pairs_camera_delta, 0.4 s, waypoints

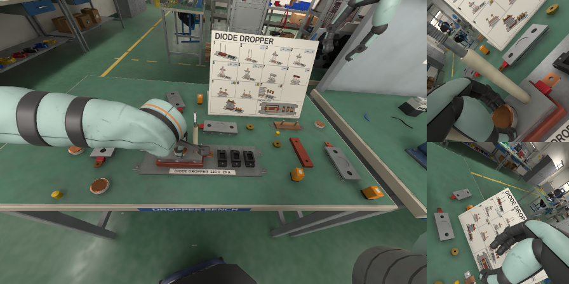R 251 -183 282, -9 65 76, -48 -70 53, 32, tips 13 17 105, 20 62 105, 5 62 105. L -95 21 422, -9 65 75, 3 76 -65, 33, tips 13 -16 104, 20 -61 105, 6 -63 105. Base. Camera 395, 9 -64 -76

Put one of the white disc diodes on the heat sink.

R: position x=-24 y=+8 z=+24 rotation rx=-0.4 ry=+2.1 rz=+2.5 grip=+23 thumb thumb_x=+0 thumb_y=-14 thumb_z=+0 index index_x=+0 index_y=+14 index_z=+0 middle middle_x=+0 middle_y=+14 middle_z=+0 | L: position x=+0 y=+1 z=+0 grip=-2 thumb thumb_x=+0 thumb_y=+1 thumb_z=+0 index index_x=+0 index_y=-1 index_z=+0 middle middle_x=+0 middle_y=-1 middle_z=+0
